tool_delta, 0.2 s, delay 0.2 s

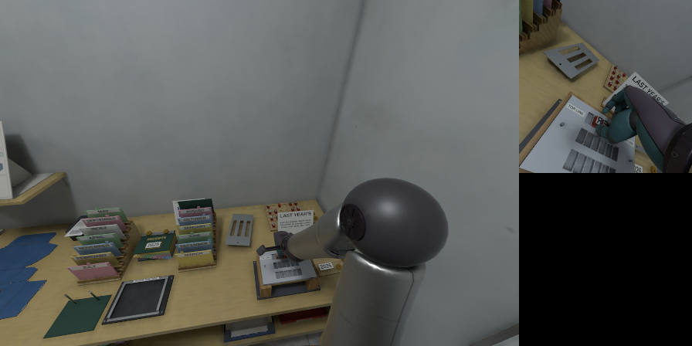R 79 663 432, 0 100 4, -13 -4 99, 13, tips 15 27 124, 15 67 126, 6 42 72, -10 40 63, -22 40 56. Base. Camera 784, 0 54 84, 100 0 0

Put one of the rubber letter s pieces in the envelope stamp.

R467570435500500500501t500500500i500499500m500500501r500500502l500500503 B500500500
